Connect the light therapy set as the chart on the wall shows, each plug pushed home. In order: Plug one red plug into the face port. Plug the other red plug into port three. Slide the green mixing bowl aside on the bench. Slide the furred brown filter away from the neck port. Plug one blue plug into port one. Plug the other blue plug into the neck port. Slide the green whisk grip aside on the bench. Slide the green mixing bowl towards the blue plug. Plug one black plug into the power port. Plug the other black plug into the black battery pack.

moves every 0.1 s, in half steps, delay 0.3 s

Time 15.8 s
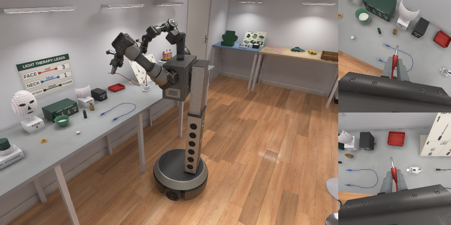C530 R428639738456588515533500594014e505567766 L394639636456588516533500594013e434569565

R506494491 L508494492 B465499543
R507492489501498502500 B456498553
L508496494 B449497562
L505498497 B444496570
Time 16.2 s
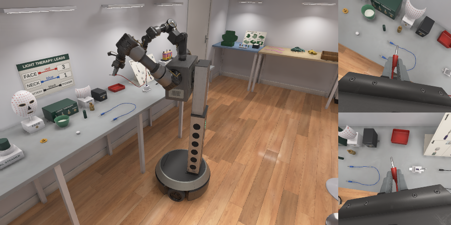C530 R429639729455589512527500596014e505567763 L400640625455589512527500596013e443569559

B439496574
L504498501500498500500 B437496575
R504498501 B437496576
L501498502 B437495576
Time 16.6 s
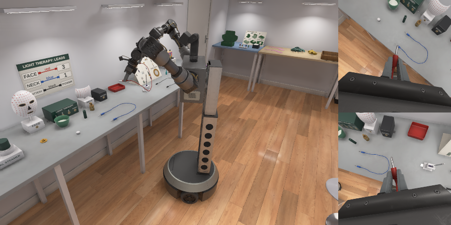C530 R436639701453588503507500600014e504567750 L429639593453588504508499600013e480569538

B439496574
B445496565
B451497559
B459497550
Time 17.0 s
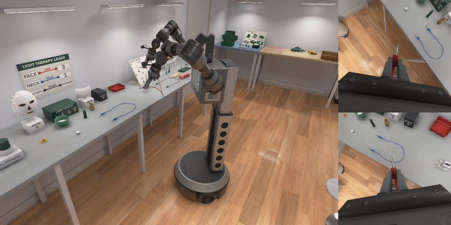C530 R453639670453588493484500599014e507567734 L470639564454588493484499599013e533569522

R495504505 L493502504 B467498539
B477499526
L493502502 B486499514
R493502504 B497499507
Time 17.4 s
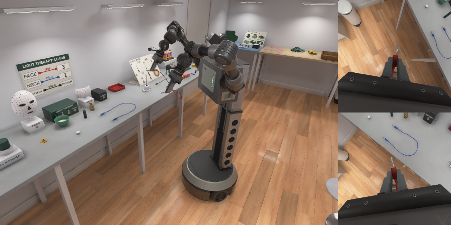C530 R469638651455588485468500595014e511567722 L505639549455588485467499594013e576569518

L493502502 B507499507
B515499513
B523500522
R498502493 L498502493 B530500530
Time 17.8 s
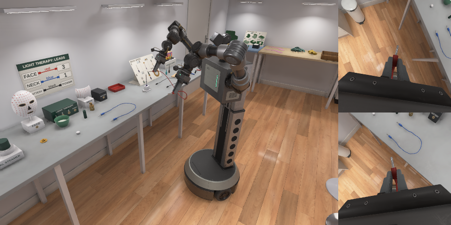C530 R473638648456588483464500593014e514568719 L512639547456588484464499593013e588569519

B538501536
B545501541
B551502545
R497502497 B557502549
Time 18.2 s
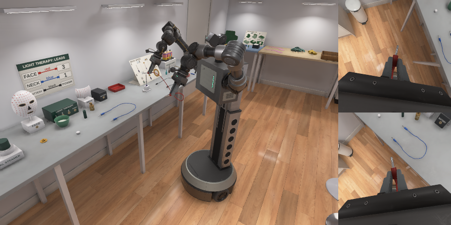C530 R463638636457588480459500591014e502568711 L507639537457588481459500591013e585569514

B562503554
B565504556
L504502495 B568504559
B571504559
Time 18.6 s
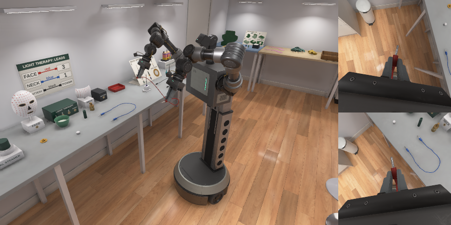C530 R447639611459588476449500586014e475568688 L502639518459588476449500586013e582569503

B572505560
B574505560
R499500496 B571505556
R502498499 B571504556
